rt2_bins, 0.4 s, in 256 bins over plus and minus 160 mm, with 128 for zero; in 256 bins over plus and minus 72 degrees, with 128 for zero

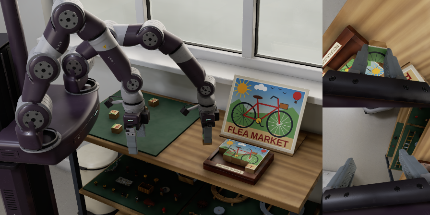R 342 -75 251, 0 0 -100, 0 100 0, 94. L 533 226 97, -1 3 -100, -25 97 3, 35. Base. Camera 739 -1333 1085, -21 85 -48, 98 21 -6

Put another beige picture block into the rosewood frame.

0 128 128 128 128 128 128 0 159 108 124 150 133 76 181 128 128 128
